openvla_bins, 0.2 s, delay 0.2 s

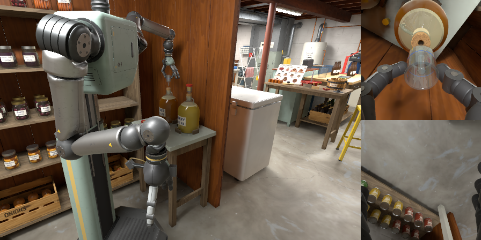R -68 247 599, -1 94 35, 18 -34 92, 126, tips 0 -75 145, 23 74 147, 0 74 147, -23 74 147. L -93 -344 1547, -1 94 33, -90 -15 40, 31, tips 0 26 145, 23 -80 144, 0 -23 146, -23 -80 144. Base. Camera 586, 1 -94 -35

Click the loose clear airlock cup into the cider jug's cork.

128 128 128 128 128 128 255 128 128 128 128 128 128 128 128 128 128 128 128 128 128 128 129 126 128 33 128 128 128 128 128 128 128 128 128 128 128 128 128 128 128
